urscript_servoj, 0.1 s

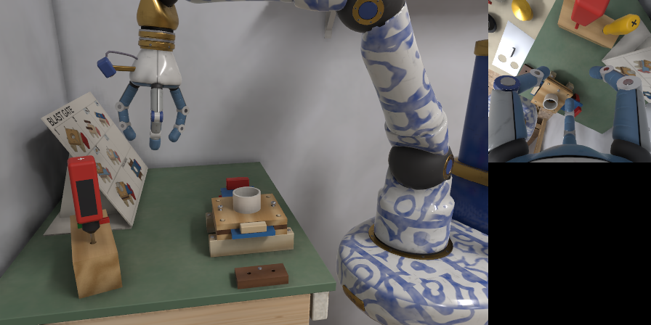R joints -20 31 -64 75 32 84 56, 533 -165 1087, 12 0 -99, -12 -99 -1, 69, tips 0 -43 146, 37 21 146, -37 21 146. Torso joints 462. Base. Camera 639 493 1248, -37 -87 -31, -92 40 -1
servoj([-0.3500, 0.5329, -1.1161, 1.3176, 0.5534, 1.4745, 0.9861])
rq_move(131)
set_thumb([0.000, -0.043, 0.146])
set_index([0.037, 0.021, 0.146])
set_middle([-0.037, 0.021, 0.146])
set_torso([0.462])
set_base([0.000, 0.000, 0.0000])

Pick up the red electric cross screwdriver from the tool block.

servoj([-0.2658, 0.6396, -1.0771, 1.1098, 0.6328, 1.5338, 1.1255])
set_index([0.037, 0.022, 0.146])
